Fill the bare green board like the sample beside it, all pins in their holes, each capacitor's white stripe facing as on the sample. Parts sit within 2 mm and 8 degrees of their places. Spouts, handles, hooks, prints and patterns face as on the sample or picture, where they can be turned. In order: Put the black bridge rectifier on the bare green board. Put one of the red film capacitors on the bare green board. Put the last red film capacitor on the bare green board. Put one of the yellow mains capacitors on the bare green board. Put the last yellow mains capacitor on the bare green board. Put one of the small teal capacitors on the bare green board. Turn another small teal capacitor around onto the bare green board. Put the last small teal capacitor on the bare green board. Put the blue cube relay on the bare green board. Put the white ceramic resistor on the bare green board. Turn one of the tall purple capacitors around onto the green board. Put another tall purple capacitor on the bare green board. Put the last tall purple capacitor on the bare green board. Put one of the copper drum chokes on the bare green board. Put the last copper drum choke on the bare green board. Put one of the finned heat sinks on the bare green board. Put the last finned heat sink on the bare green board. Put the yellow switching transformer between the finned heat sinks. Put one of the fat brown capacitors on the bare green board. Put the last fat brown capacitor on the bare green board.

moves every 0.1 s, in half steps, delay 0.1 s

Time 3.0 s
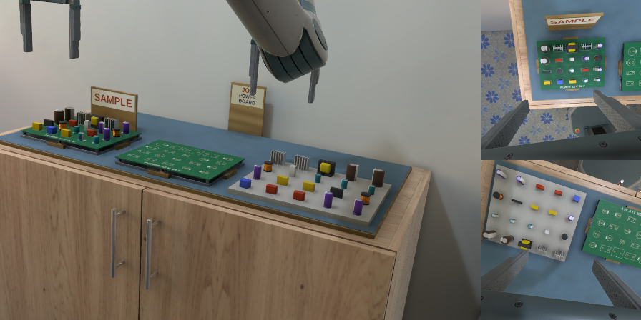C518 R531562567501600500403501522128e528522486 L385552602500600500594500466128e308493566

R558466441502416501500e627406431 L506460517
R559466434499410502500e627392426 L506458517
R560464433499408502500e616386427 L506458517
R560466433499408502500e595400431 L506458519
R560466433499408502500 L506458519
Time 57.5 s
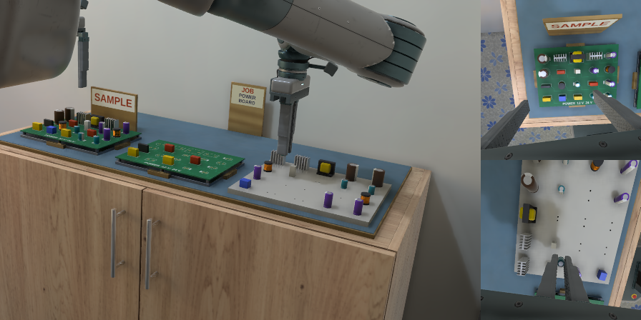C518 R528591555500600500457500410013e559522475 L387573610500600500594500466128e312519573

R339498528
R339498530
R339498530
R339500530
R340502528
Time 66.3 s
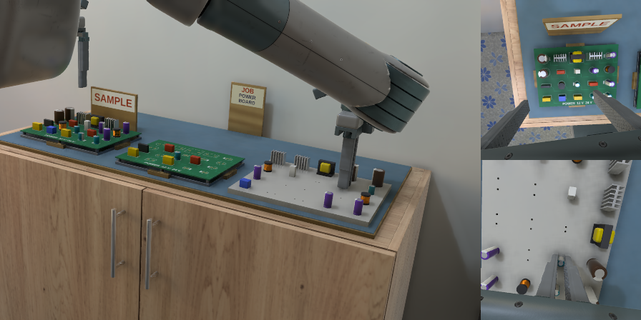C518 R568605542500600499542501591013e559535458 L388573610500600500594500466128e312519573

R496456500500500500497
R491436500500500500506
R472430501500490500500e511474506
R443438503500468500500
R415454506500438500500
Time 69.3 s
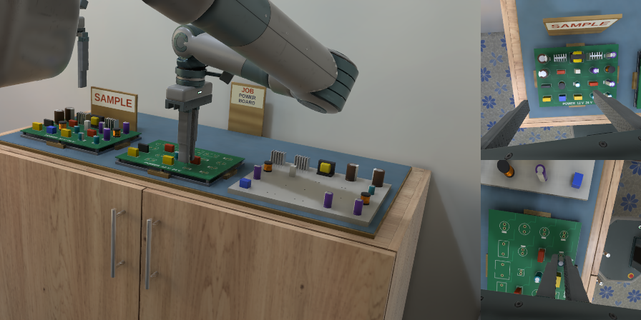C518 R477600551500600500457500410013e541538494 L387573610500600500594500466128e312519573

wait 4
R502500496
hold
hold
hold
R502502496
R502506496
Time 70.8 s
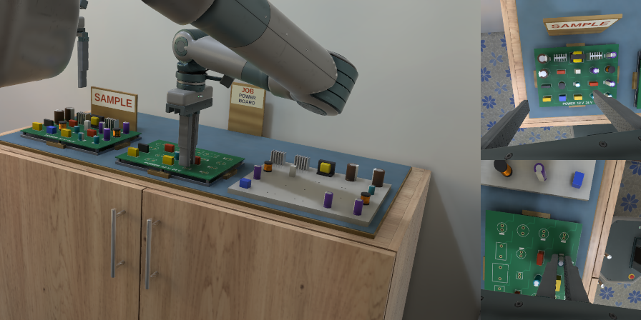C518 R478602551500600500457500410013e541539494 L387573610500600500594500466128e312519573

hold
hold
hold
R501500498500500500514
hold
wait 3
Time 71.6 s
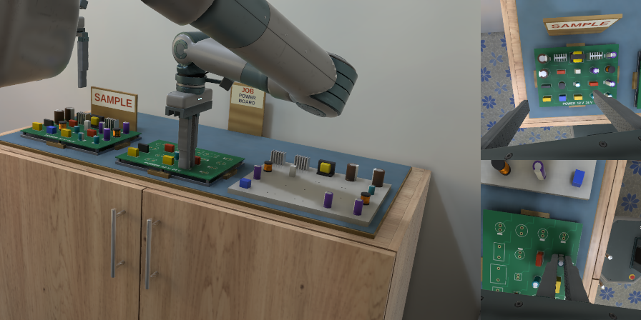C518 R478603551500600500457500410013e540540493 L387573610500600500594500466128e312519573

hold
hold
R499490497
R499476497
R503456499
R508438498
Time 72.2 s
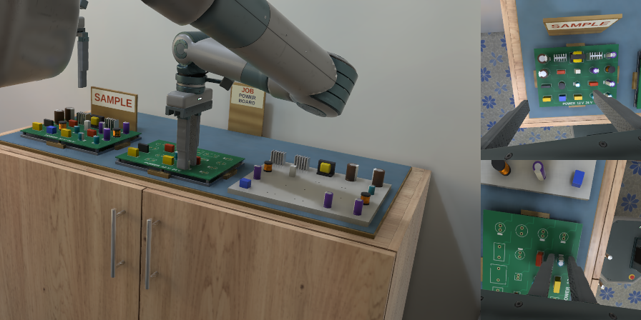C518 R478603550500600500457500410027e541539493 L387573610500600500594500466128e312519573

R535436494
R573448488e548454467
R606466481
R629480477
R639490476
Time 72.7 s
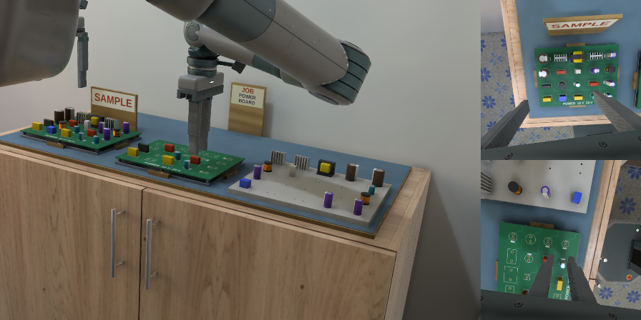C518 R489592549500600500457500410027e549531487 L387573610500600500594500466128e312519573

R641494477
R641496477
R641498477
R641498477
R641498477
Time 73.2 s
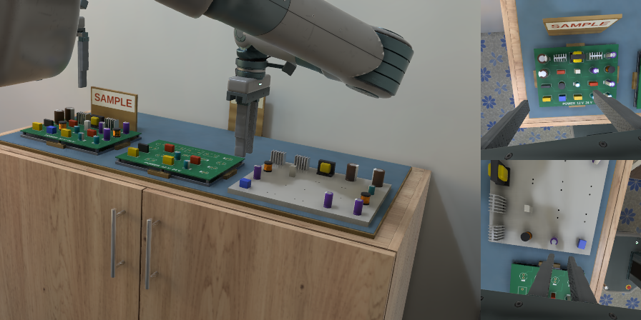C518 R513592546500600500457499410027e558526474 L387573610500600500594500466128e312519573

R641498477
R641498477
R641498477
R641498477
R642498475
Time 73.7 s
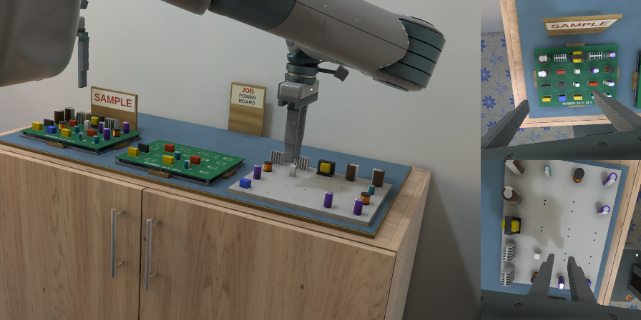C518 R542592542499600499457499410027e565519459 L388573610500600500594500466128e312519573

R639498476
R639500476
R641504477e508482482
R631518478e504492493
R616532480e501496498
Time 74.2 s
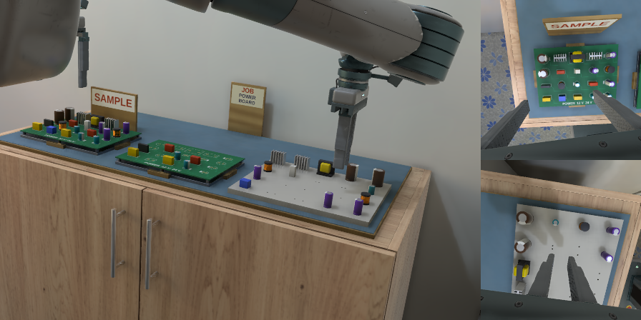C518 R566592538499600499457499410027e567516453 L388572610500600500594500466128e312519573

R586548486e495514509
R550558491e492520514
R521558495
R506546497
R499530497
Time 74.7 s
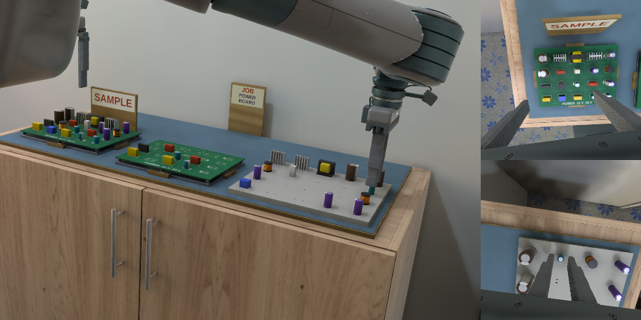C518 R583601536499600499457499410027e567517454 L388572610500600500594500466128e312519573

R498514499
hold
hold
hold
hold
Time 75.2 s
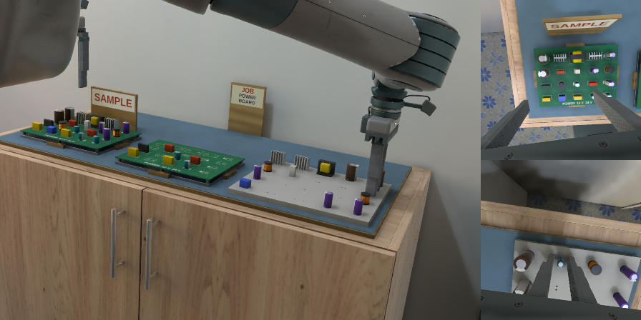C518 R583605536500600500457500410027e566519454 L388573610500600500594500466128e312519573

hold
hold
R496496500
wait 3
R498498499500500500483
hold
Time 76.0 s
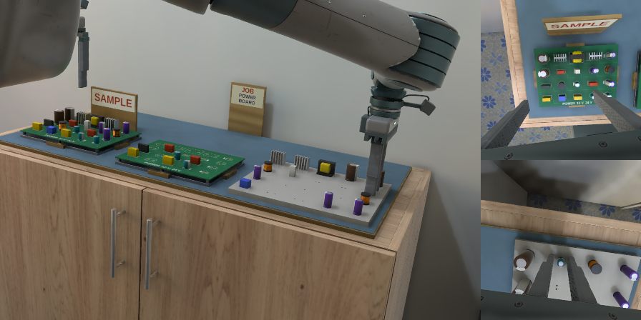C518 R582605536500600500457500410018e566519454 L388573610500600500594500466128e312519573

hold
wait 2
R498488499500500500497
R498474499500500500497
R494454499501500498506
R489434499
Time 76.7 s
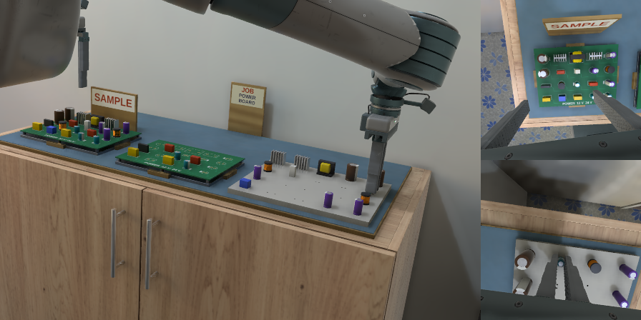C518 R582603536500600500457500410013e566518454 L388573610500600500594500466128e312519573

R462430502
R428438506500500500500
R391456511
R365470512
R351482514
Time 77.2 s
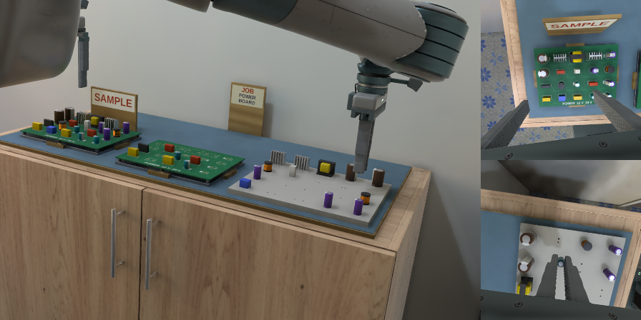C518 R572593537501600500457500410013e567515452 L388572610500600500594500466128e312519573

R344490514
R344496514e488520543
R344498514
R344498514
R344498514
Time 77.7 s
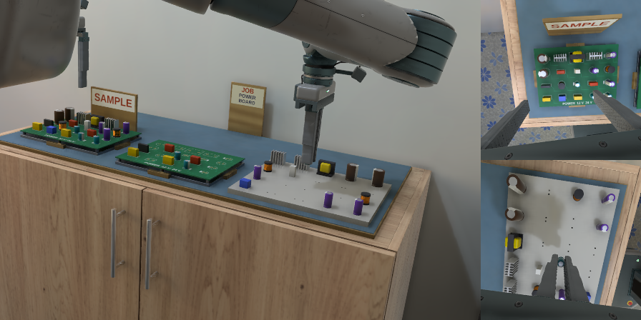C518 R543591540501600500457500410013e566518457 L388573610500600500594500466128e312519573

R344498514
R344498514
R344498514
R344500514
R349506513
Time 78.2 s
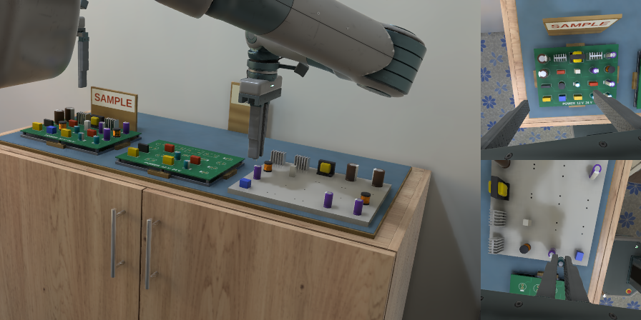C518 R511591543501600500457500410013e558526473 L387573610500600500594500466128e312519573

R361512512
R388524509
R419536506
R452542503
R477538501e485518510
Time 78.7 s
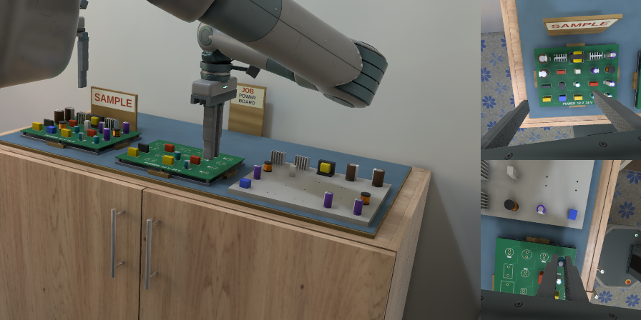C518 R491595545501600500457500410013e550533484 L387573610500600500594500466128e312519573

R491526500
R496514498
hold
hold
hold
